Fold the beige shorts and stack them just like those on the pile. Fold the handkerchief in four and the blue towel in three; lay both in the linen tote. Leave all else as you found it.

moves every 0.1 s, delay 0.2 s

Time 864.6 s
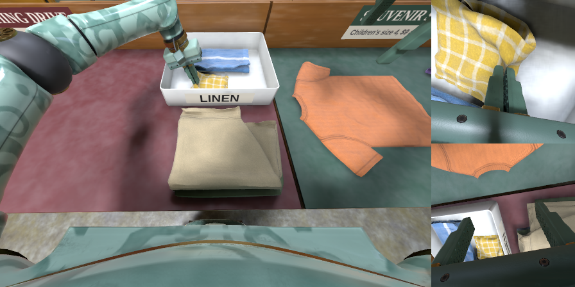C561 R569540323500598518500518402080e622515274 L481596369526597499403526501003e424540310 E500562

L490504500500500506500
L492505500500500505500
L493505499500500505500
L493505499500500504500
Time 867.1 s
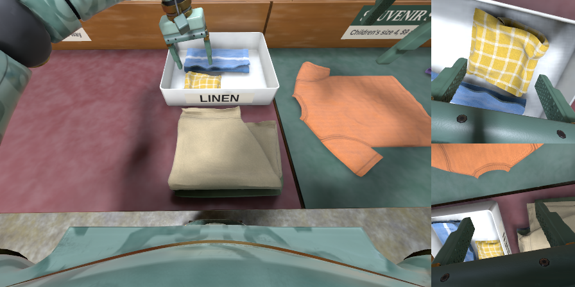C561 R569540323500598518500518402080e622515274 L485575364517599500401517501090e428526310 E500562

hold
hold
L497503501500500500460
L494507502500500500460
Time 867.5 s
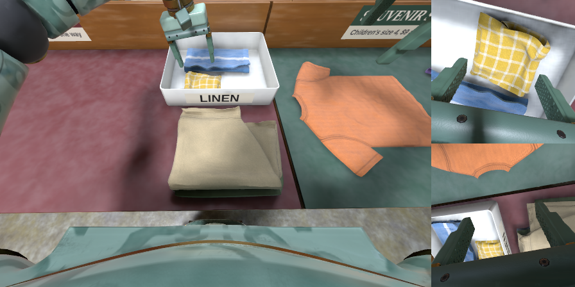C561 R569540323500598518500518402080e622515273 L486575364517599500401517501086e428526310 E500562

L492510503500500501461
L491512504e498502500
L491514504e497504500
L491515504
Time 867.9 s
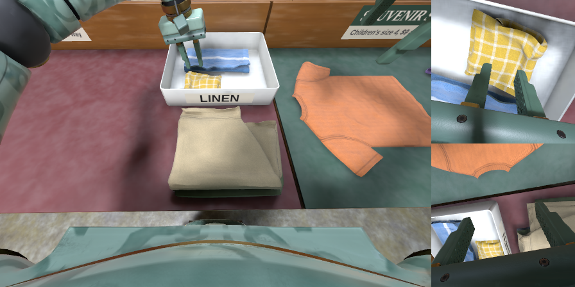C561 R569540323500598518500518402080e622515273 L482579366516599499401516501031e427528310 E500562

L491518504501500501500
L491519504
L492519503500500501500
L493520503
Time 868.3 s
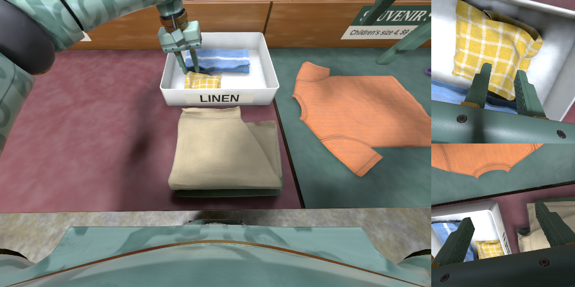C561 R569540323500598518500518402080e622515273 L479586367515599500401515501031e425532310 E500562

L494519503500500501500
L495519502
L497517501
L497516500500500501500
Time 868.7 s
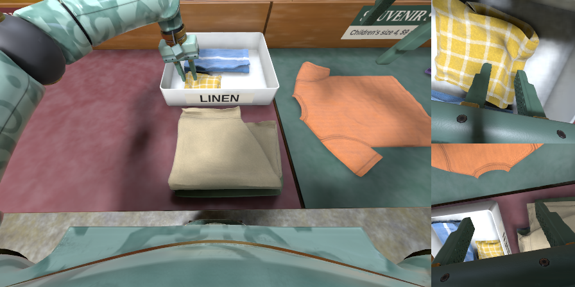C561 R569540323500598518500518402080e622515273 L477595369514599500401514501031e425537311 E500562

L499513500
L500511500501500501500
L500506500
hold
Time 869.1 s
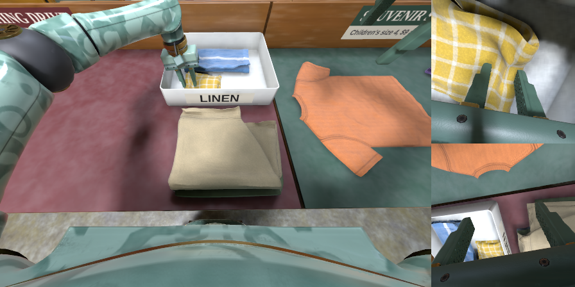C561 R569540323500598518500518402080e622515273 L476602369513599500401513501031e426540311 E500562

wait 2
L500500499
hold
L500501499
L500501500
L500502500
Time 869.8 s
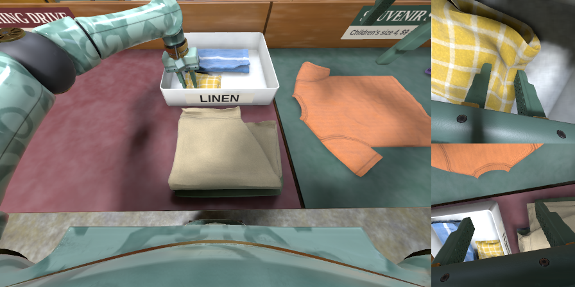C561 R569540323500598518500518402080e622515274 L476602369513599500401513501031e426540311 E500562

hold
L500502499
L500502499500500500495
L499502499
L498501499499500499495
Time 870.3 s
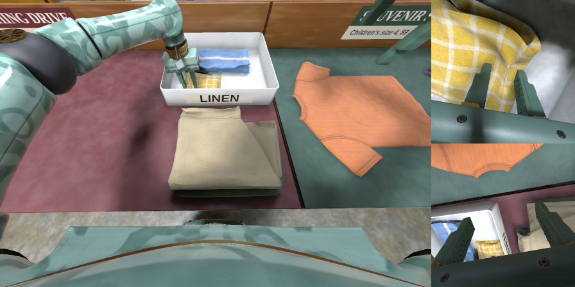C561 R569540323500598518500518402080e622515274 L476602369513599501401513501031e426541311 E500562

L497501499
L496501500500500499495
L496501500
L497502499500500499495
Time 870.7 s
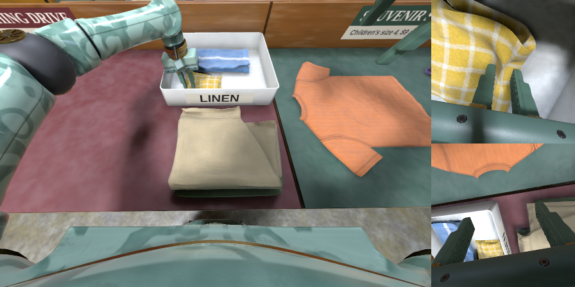C561 R569540323500598518500518402080e622515274 L475603369514599500401514501016e425541310 E500562

L497502499
L496501499500500499497
L496502499
L496502500
